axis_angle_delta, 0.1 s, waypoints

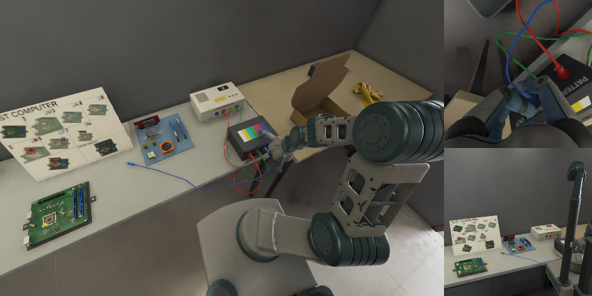R 360 -194 44, 35 6 -93, 92 16 36, 74, tips 0 28 121, 10 0 154, 0 121 139, -10 0 155. Base. Camera 8 143 731, 54 -16 -82, -28 -96 0

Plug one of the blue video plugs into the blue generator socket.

position: 0.5 0.1 0.4; rotation: -0.14 -0.87 0.47 0.1; index: -1.5 0.0 -1.0; middle: 0.0 0.0 0.0; ring: 1.6 0.0 -1.0
base: 0.0 0.0 0.0
